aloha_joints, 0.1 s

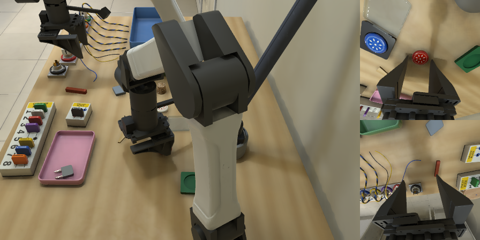R joints 1 27 73 82 90 1, 399 -295 118, -3 -1 -100, 0 100 -1, 75. L joints 63 12 114 53 90 87, 161 9 20, 0 0 -100, -40 91 0, 53. Camera 153 561 600, -4 -74 -67, -100 4 2
[1.093, 0.216, 1.998, 0.931, 1.570, 1.510, 0.71, 0.015, 0.467, 1.266, 1.439, 1.576, 0.017, 1.00]

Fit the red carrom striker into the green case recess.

[1.093, 0.221, 2.008, 0.917, 1.570, 1.513, 0.68, 0.015, 0.467, 1.266, 1.439, 1.576, 0.017, 1.00]
